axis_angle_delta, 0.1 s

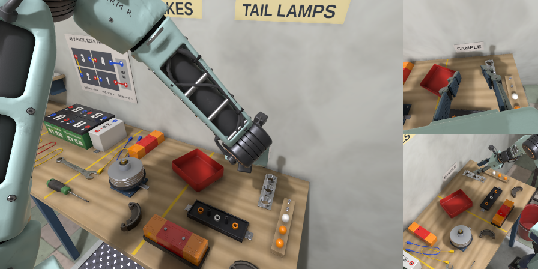R 603 52 194, 66 33 -68, 45 -89 1, 60. Camera 135 -193 608, 61 57 -55, 68 -73 -1

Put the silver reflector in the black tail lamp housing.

position: 3.2 -2.5 -3.9; rotation: 0.02 -0.03 -1.00 7.7
